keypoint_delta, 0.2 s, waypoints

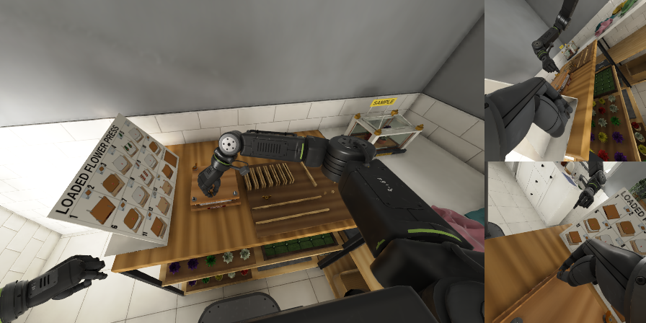R -102 476 306, 1 100 0, -85 0 -53, 0, tips 13 34 104, 14 45 105, 5 38 53, -9 35 47, -18 35 43. L -349 490 76, 30 92 25, -71 39 -59, 0, tips 17 -37 68, 15 -40 104, 5 -37 63, -9 -34 56, -19 -33 51. Base. Head -10 46. Camera 1397, 0 72 70, 100 0 0

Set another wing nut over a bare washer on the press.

R452503498499500500499499499t502510496i502489495m500500500r500500500l500500500 L500500500497502497503498503t500500500i500500501m500500500r500500500l500500500 B500500500
